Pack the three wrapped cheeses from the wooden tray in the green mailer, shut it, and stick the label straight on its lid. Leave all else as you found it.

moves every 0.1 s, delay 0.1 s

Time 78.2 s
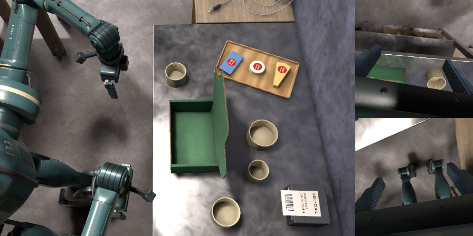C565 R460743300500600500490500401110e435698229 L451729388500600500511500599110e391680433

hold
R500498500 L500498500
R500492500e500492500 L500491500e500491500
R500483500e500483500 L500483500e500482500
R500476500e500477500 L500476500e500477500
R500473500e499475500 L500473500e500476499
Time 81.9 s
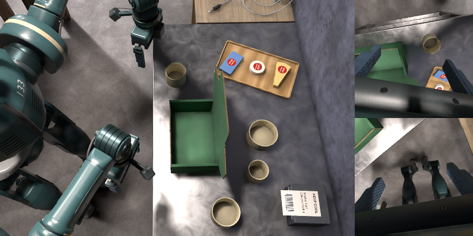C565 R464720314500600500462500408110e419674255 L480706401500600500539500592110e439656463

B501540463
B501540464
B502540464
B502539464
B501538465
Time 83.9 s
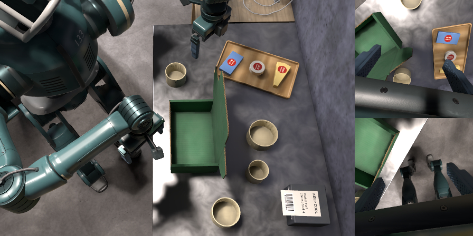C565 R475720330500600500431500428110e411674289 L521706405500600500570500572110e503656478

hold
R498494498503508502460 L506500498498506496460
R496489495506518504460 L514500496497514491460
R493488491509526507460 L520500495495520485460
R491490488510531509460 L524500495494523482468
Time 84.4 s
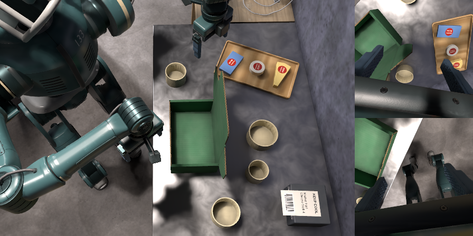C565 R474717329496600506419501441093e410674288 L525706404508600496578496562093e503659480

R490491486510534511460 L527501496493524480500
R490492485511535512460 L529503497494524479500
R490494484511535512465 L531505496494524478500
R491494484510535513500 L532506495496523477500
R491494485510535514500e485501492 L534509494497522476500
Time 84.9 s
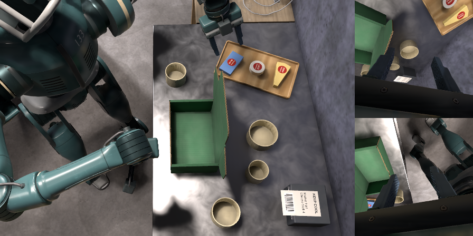C565 R468712321488594531401488499048e403676284 L540707402538589474592468525066e505684487

R492494485511534515500e483502492 L537512493499520474500
R492494484511534515500e483503492 L541516491502518472500
R492494484511533516500 L544518490504516471500
R493494484511533516500 L547520488506515470500
R493494485511532517500 L549522486508515470500
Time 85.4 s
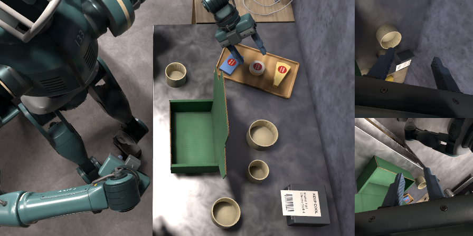C565 R464709313491582557425457550035e394678280 L561715396564564456569428495066e504713485

R493494484512532518500 L549523484510515470500
R493494483512531519500 L548524483511516470500
R494494482513530519500 L547524482513517470500
R494494483514530519500 L546524484514517470500
R494494482514529520500e478501496 L544523488517517470500
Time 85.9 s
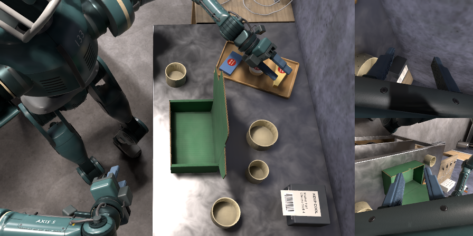C565 R461706304504566575481427565035e383681276 L586727387576534444516408465066e505718480

R494494482515528521500 L541522492519517470500
R495494482515527521500 L537520497521517471500
R494495482516526522500 L531518502522516473500
R495495481516525521500 L523511507522515475500
R495496482517524521500 L516508510523515477500
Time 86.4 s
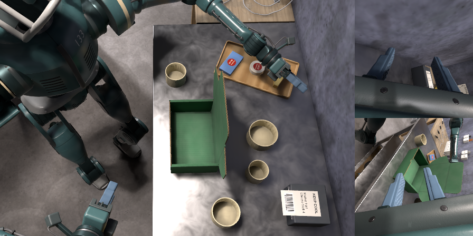C565 R458703294524548584540416537035e373682275 L604738383569517430456432441066e513713472

R495495482518523522500 L510506513525516479500
R495495482519523523500 L505506514527517481500e507477497
R496495481520523523500 L501507517528518484500e504480499
R497495481521523523500 L498509518529518487500
R497497481522523524500 L497510521529517490500
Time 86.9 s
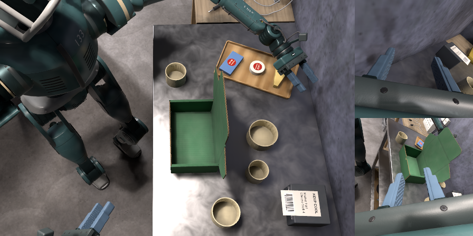C565 R455700284544532584576437484035e364684275 L608741390553531421421484441066e517702470

R497497482523522524500 L495512521529517493500
R497498483523520522500 L493512521528517496500
R498499485522518520500e484497503 L492511520527516498500
R499502488519515516500 L492511519527516500500
R499504491515512512500 L491511519527516501500
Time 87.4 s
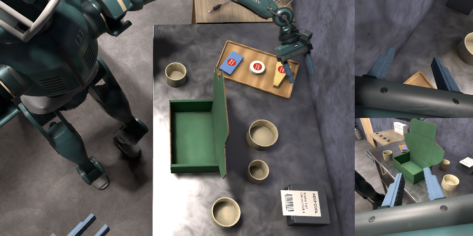C565 R454699275564521574577486438035e355683276 L604747401533565431406516470066e519696467

R500504495509507507500 L491511518527515502500
L491511517527515502500
R500500500500500501500 L492510517526515503500
L493510517526514503500
R500500500500500500500 L493510516527514502500
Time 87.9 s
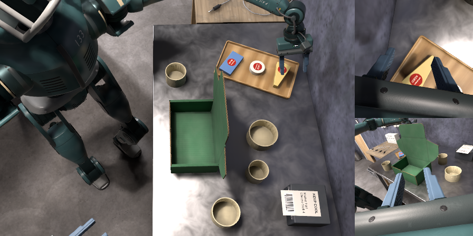C565 R454700273568519570572500430035e353684276 L600752411515592463402519506066e523692458

L494510515527515502500
L495509514525515502500
L496509512524514502500
L497507509520511502500
L498505506515508502500
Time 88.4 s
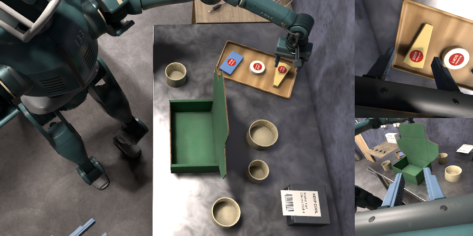C565 R454701273569519570572500430035e353684276 L597757419508600505408505538066e525691445

L498503504509505501500
L499502502
hold
hold
L499511500
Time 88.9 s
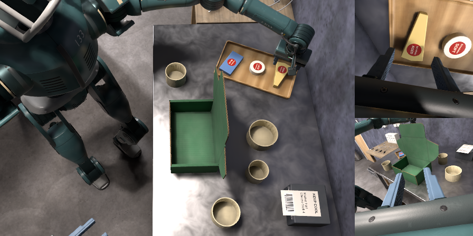C565 R454701273568519570572500430035e353684276 L597758420508598516410500544066e526691443

L497521501
L497527501500499500500
L498525501
L499523500
L499519500500500500473
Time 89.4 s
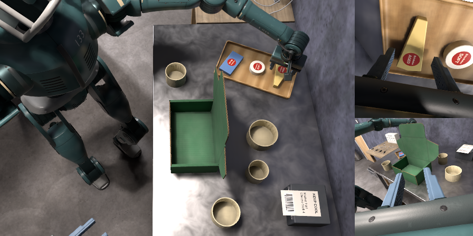C565 R454701273568519570572500430035e353684276 L596769421507598516410500543066e526696442

L500512500
L501504500
hold
L500500500
hold
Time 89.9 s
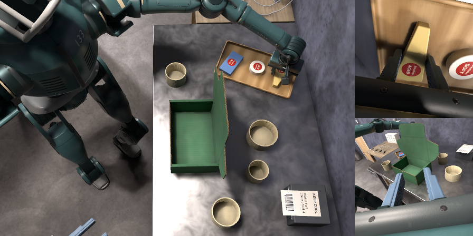C565 R454701273568519570572500430035e353684276 L596773421507598516410500543042e526698441

hold
L500488500
L499476500e500483508
L495466500499501500500
L489464500499503501500
L475465500498505502500
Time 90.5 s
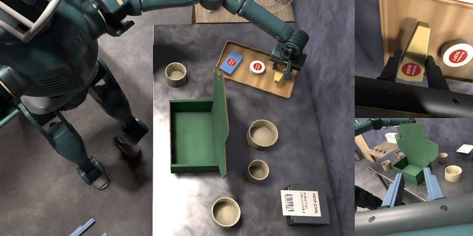C565 R454701273568519570572500430035e353684276 L594761421507599515411500545042e525690447

L462469500497506502500
L452475500497507502500
L448481499497508502500
L446485498497508502500
L446486498497508502500
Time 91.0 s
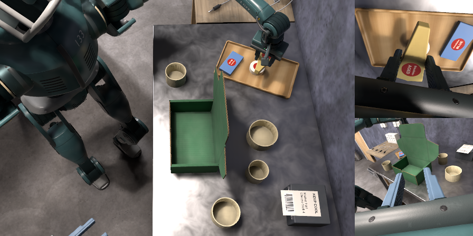C565 R454701273568519570572500430035e353684276 L569749421506599509417500556042e516686472

L446486497497509503500
L446486496498510503500
L446486494498511503500
L446486492499512503500
L446488489499513503500
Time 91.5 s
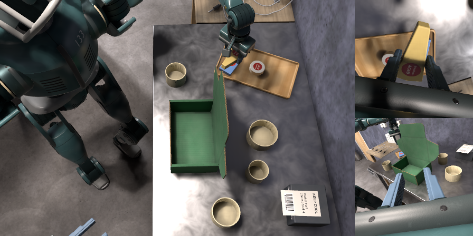C565 R454701273568519570572500430035e353684276 L541741418504600504429500571042e508690484

L447492486500514502500
L448497481500515502500
L450502476500517502500
R500500500 L455507469501518501500e517487478
L460511463501518500500e525483464
